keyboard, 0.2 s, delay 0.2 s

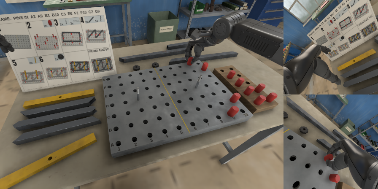R 237 366 552, -1 100 1, -27 -1 96, 16, tips 15 32 124, 24 63 125, 6 63 125, -10 42 56, -22 42 51. L -388 207 316, 0 100 0, 29 0 -96, 96, tips 15 12 123, 23 -106 124, 6 -106 125, -10 -41 66, -22 -39 60. Base. Head 0 41. Camera 439, 0 75 67, 100 0 0

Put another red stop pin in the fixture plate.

R> x15
